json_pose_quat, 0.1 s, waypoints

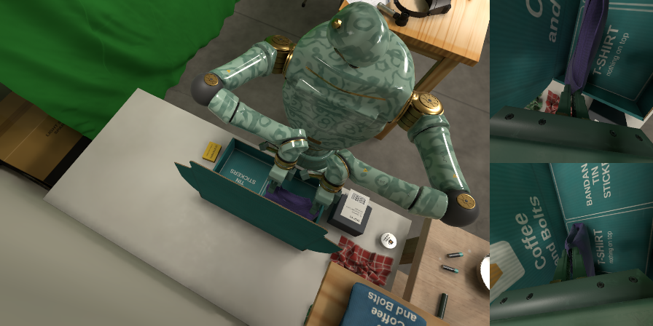R 455 -59 952, 45 -1 -89, -89 1 -45, 6. L 455 95 951, 45 0 -89, -89 0 -45, 5. Base. Camera 769 -20 1864, -36 -17 -92, -47 88 2
{"right": {"position": [0.455, -0.059, 0.952], "rotation": [0.162, -0.683, 0.692, -0.167], "gripper": 0.006}, "left": {"position": [0.455, 0.095, 0.951], "rotation": [0.164, -0.689, 0.687, -0.165], "gripper": 0.005}, "base": [0.000, 0.000, 0.000]}

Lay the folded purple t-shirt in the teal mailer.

{"right": {"position": [0.440, -0.059, 0.939], "rotation": [0.179, -0.679, 0.688, -0.186]}, "left": {"position": [0.441, 0.095, 0.939], "rotation": [0.181, -0.681, 0.685, -0.184], "gripper": 0.000}}
